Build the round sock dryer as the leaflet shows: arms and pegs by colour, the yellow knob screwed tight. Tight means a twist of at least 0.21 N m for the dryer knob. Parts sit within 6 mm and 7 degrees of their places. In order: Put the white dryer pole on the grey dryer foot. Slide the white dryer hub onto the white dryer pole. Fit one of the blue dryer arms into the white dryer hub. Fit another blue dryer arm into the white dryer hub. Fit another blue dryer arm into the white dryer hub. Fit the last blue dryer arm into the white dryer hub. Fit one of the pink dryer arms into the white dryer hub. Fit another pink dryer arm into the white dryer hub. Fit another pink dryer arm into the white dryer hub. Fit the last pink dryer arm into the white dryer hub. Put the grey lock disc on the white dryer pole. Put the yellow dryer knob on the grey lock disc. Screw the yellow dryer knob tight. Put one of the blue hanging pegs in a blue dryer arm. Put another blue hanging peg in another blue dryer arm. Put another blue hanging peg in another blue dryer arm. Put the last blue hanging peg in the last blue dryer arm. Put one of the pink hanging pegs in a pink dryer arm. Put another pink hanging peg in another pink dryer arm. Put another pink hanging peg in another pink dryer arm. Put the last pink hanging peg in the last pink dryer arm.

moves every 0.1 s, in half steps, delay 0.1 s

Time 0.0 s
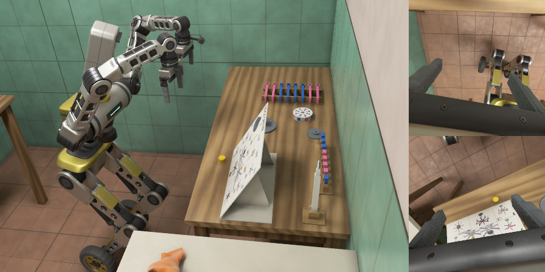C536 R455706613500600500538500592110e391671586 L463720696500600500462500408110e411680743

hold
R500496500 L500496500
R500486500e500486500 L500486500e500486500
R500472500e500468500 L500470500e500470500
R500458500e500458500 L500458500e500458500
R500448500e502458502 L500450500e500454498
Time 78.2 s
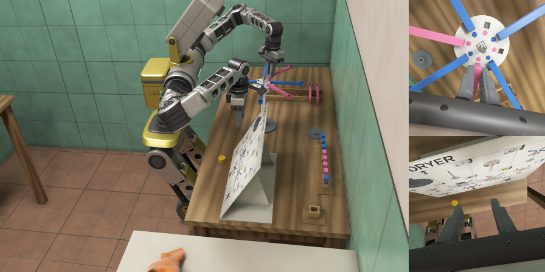C536 R516717574500600500482500402046e463677528 L558731682491599494444500583011e530679750

L500518500
hold
L500502500
hold
hold
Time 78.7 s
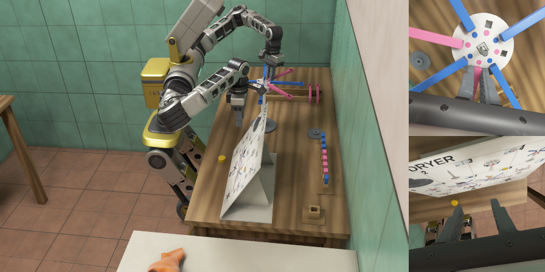C536 R516717574500600500482500402046e463677528 L558734682491599494444500583011e531680750

L500502500502500499510
L500500500502500499509
L500500500500500500500
L500500500
hold
hold
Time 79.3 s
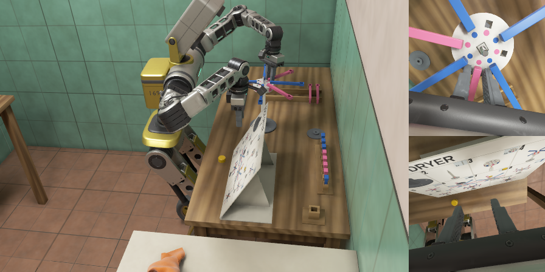C536 R516717574500600500482500402046e463677528 L558734682491599494444500583020e531680750

L502478499500496500500
L505454503500486500500e491476498
L523436515500462500500e485468500
L543428528500434500500
L560432538500416500500
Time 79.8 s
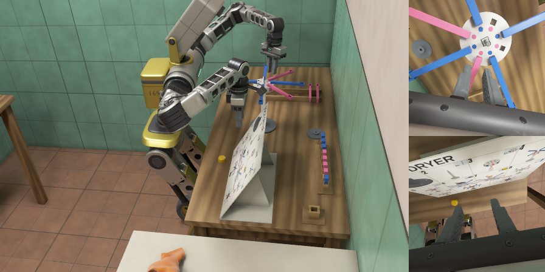C536 R516717574500600500482500402046e463677528 L563721685494599492423500564020e528674750

L570444543502408499508
L573460547504406499500e495478491
L573476549504406501500e499480488
L571500547504406499500e505490488
L566524544504406499500e509502489
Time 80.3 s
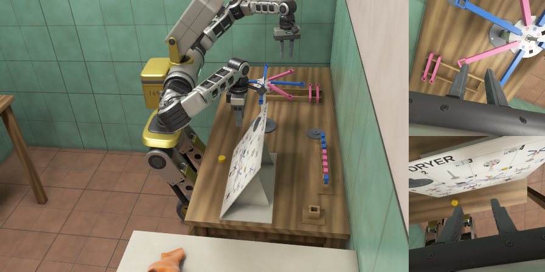C536 R516717574500600500482500402046e463676528 L582712697501600492402500481028e528670748

L559544540504406501500e513508488
L551554536502406501500e517510487
L545560529502404501500
L539564529502404501500
L536570525503406503500
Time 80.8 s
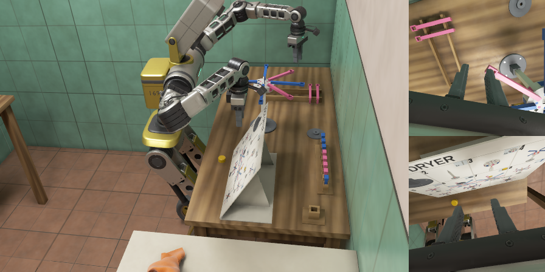C536 R516717574500600500482500402046e463677528 L597729707504600498461500408028e532674745

L533570524501406504500e521520480
L531572523501404504500e521524480
L530574521501404502500e523540485
L530578521499406502500
L530582521499406502500
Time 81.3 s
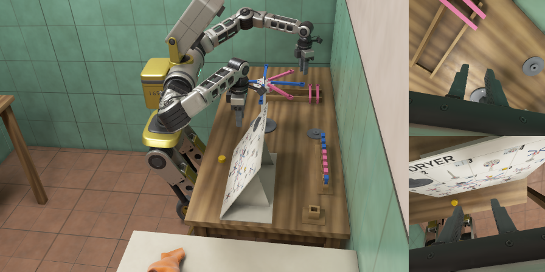C536 R516717574500600500482500402046e463676528 L604747713501600500540500408028e538683740

L533586522498406501500
L533588522500406500500
L535592524500410500500
L535592522499420498500
L525574516499448498500
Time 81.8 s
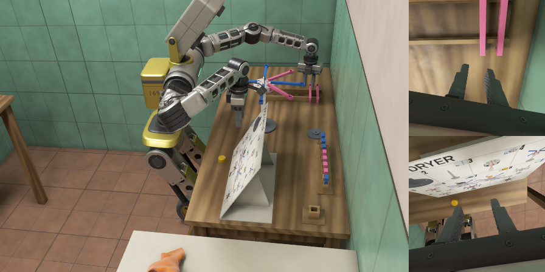C536 R516717574500600500482500402046e463677528 L614772719500600500595500469028e544700730

L515550510501476498500
L507526504502492499500
hold
hold
hold
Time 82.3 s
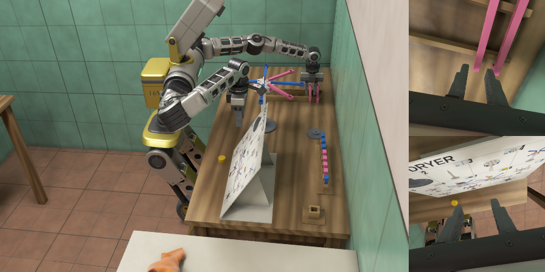C536 R516717574500600500482500402046e463677528 L616779720500600500598500479028e546707725

hold
L501514502
L501528502
L500532500500502500500
L502528499
L500518500
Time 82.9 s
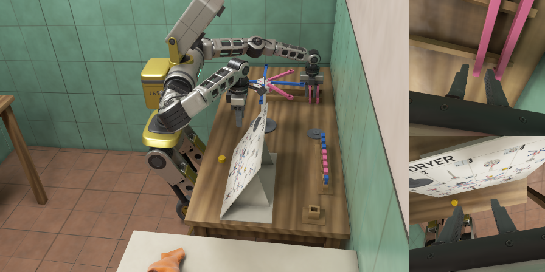C536 R516717574500600500482500402046e463677528 L616784720500600500598500479028e546712721

L499508498500500500472
hold
L500500500
hold
hold
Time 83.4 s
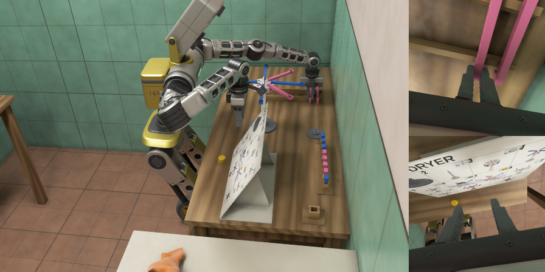C536 R516717574500600500482500402046e463677528 L616785720500600500598500478011e546712721

hold
L502476499
L500452500
L498428501500510500500
L496414499498524501500
L492396494498546501500e490428532
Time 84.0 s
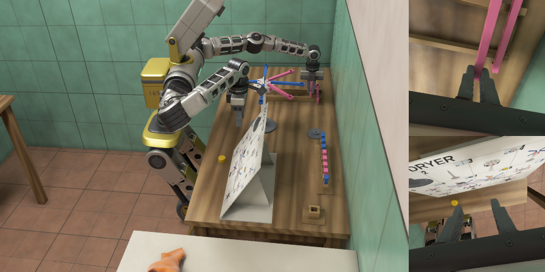C536 R516717574500600500482500402046e463677528 L616771720500600500595500470011e545702728

L485384490500566500500
L472378483500580500500
L465380476500590500500
L457386470501594502500
L449392466501598502500e473444524
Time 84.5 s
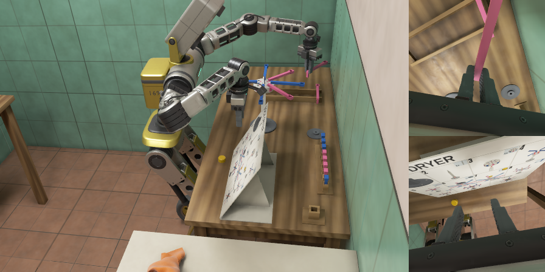C536 R516717574500600500482500402046e463677528 L606737714501600500541500409011e539683738

L446400463501598502500e472450520
L442408462501598502500e474456518
L440414460501600502500e475462515
L437418457500600500500e478468512
L434424454498598501500e478472510
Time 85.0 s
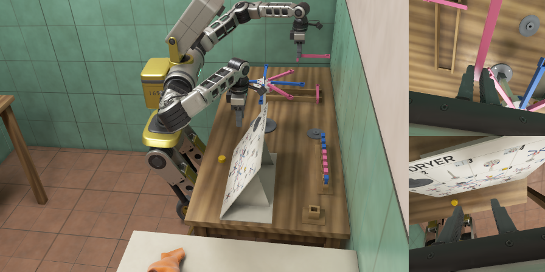C536 R516717574500600500482500402046e463677528 L590712703501600500451501413011e532672743

L431430450501598502500e483476505
L426438448501598502500e486478502
L419446445501598502500e487480499
L412458441501598502500e488484501
L408474436499598502500e495488497
